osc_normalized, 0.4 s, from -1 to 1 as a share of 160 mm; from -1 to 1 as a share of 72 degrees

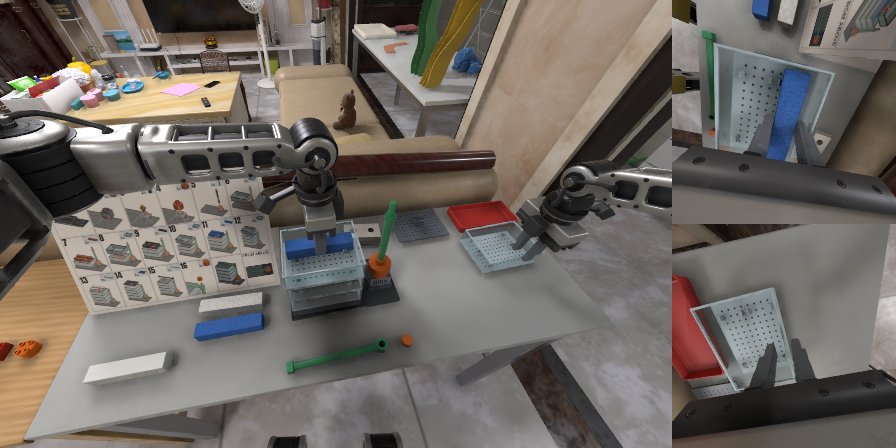R 457 -454 837, 0 0 -100, -98 -19 0, 22. L 432 23 923, 0 0 -100, 99 16 0, 30. Base. Camera 119 -2 1313, 67 -2 -74, -3 -100 0

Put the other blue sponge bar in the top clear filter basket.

[0.000, 0.000, 0.000, 0.000, 0.000, 0.000, 0.61, 0.000, 0.000, 0.060, 0.000, 0.000, 0.000, 0.41, 0.000, 0.000, 0.000]
